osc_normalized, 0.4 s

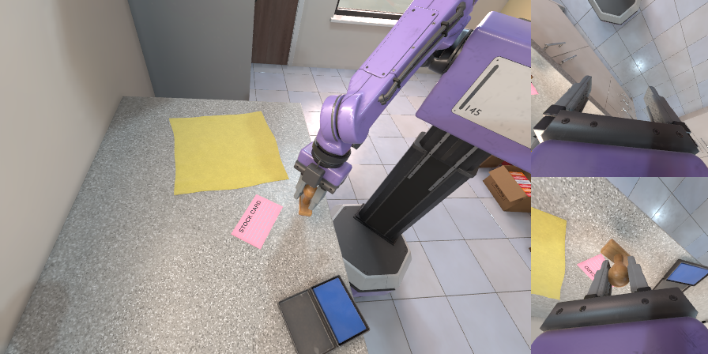R 553 -241 82, 14 0 -99, 0 100 0, 30. L 429 125 263, 0 0 -100, 0 100 0, 94. Camera 876 -148 537, -52 -34 -78, -65 76 10

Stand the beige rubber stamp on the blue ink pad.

[0.054, 0.080, 0.011, 0.000, 0.003, 0.070, 0.50, 0.002, 0.000, -0.001, 0.000, 0.000, 0.000, -1.00]
